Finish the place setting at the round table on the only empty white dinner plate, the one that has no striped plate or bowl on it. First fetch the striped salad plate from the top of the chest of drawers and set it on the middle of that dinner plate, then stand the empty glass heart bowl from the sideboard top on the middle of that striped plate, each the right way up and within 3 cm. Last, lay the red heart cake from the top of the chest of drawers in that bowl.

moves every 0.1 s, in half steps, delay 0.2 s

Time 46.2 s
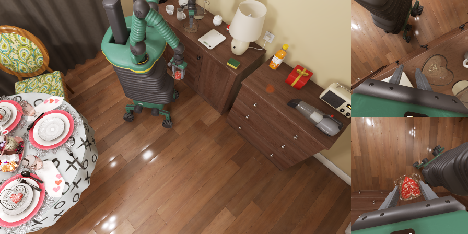C563 R505813495500600500419500558063e453688510 L536826646503600493503507600039e469725681

L509542530515506502500
L502532511
L498516501
hold
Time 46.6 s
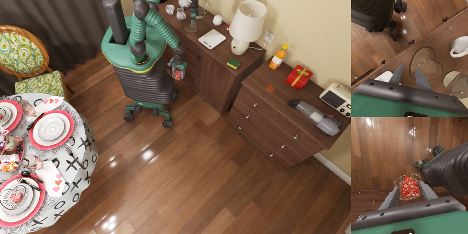C563 R505813495500600500419500558063e452688510 L540835657500600508510492599039e478727680

hold
hold
hold
L498518501502500499496
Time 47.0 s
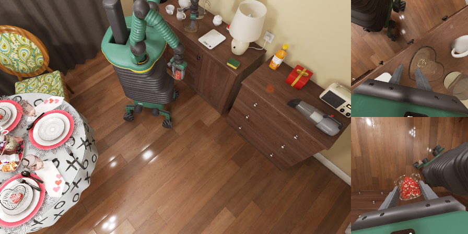C563 R504813495500600500419500558063e452688510 L540837657501600509510491599039e479728680

L499540503502500499490
L498556504
L499560506
L498550504
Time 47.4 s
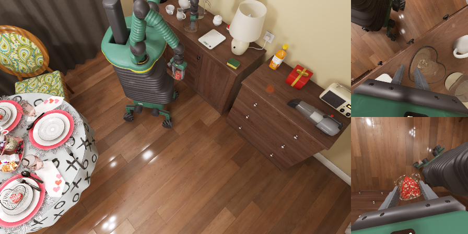C563 R504813495500600500419500558063e452688510 L540841657501600510510490599029e481731680

L498534501
L498516501
hold
hold
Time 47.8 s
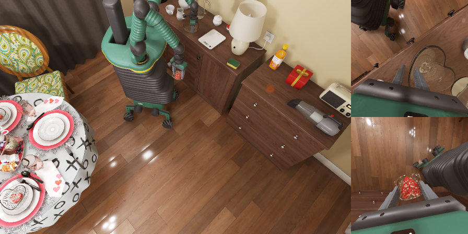C563 R505813495500600500419500558063e452688510 L540853658501600509510491599029e485737682

hold
hold
L498496497500500500471
hold
hold
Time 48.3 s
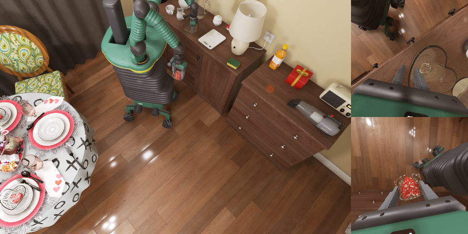C563 R505813495500600500419500558063e452688510 L540853659501600510510490599029e485738682

hold
L497498499
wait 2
L497474499
L497446499
